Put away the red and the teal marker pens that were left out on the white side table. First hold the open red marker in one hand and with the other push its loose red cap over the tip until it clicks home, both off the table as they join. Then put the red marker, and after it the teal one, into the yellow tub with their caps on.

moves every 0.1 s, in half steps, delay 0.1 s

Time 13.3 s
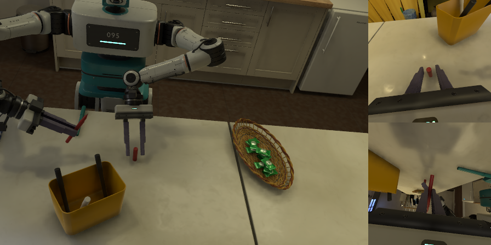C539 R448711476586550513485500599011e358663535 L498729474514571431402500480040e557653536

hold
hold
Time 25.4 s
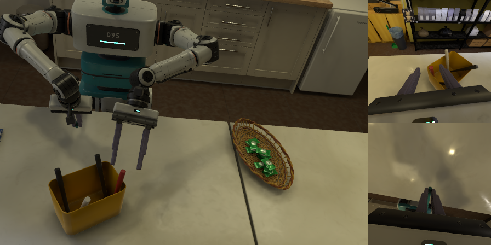C539 R443723501501592538400504492011e389650525 L494693428493562422401484496064e550651534

R509454455467492489500e477464519 L583486525
R509456453467492489500e477466521 L588488522
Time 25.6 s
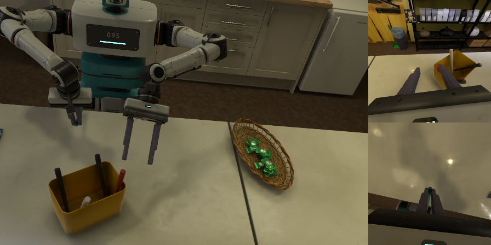C539 R444717496504596527401507489011e387645527 L503691432493562422401484496064e558649538

R509456453467492489500 L590490522
R509454453465494489500 L588492522
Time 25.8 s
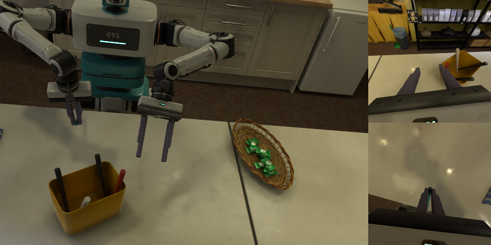C539 R445712490507599514402509485011e384642529 L513690434493562422401484496064e565649542

R509454453465494489500 L584490519
R509454453467492489500 L568490517
